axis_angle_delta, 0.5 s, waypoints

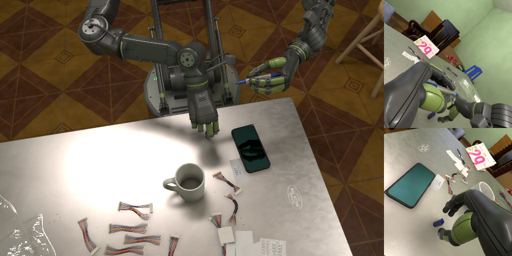R 596 -28 814, -1 0 -100, 100 10 -1, 33, tips 15 23 125, 24 71 126, 6 71 125, -10 41 66, -22 39 59. L 571 96 971, 1 -99 -10, -100 -1 -1, 6, tips 15 -36 124, 24 -56 125, 6 -58 125, -10 -43 56, -22 -42 51. Camera 1113 -129 1689, -51 5 -86, 16 99 -4

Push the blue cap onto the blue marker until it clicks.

right position: 0.1 -0.2 -3.6; gripper: 2.8; thumb: 0.0 0.2 0.0; index: -0.1 -0.3 0.0; middle: 0.0 -0.3 0.0; ring: 0.0 0.0 0.0; little: 0.1 0.1 0.0
left position: 0.0 0.0 0.0; rotation: 0.67 0.74 0.00 0.1; gripper: 0.0; thumb: 0.0 -1.0 -0.3; index: -0.1 0.4 -0.1; middle: 0.0 0.6 -0.2; ring: 0.0 0.0 0.0; little: 0.0 0.0 0.0
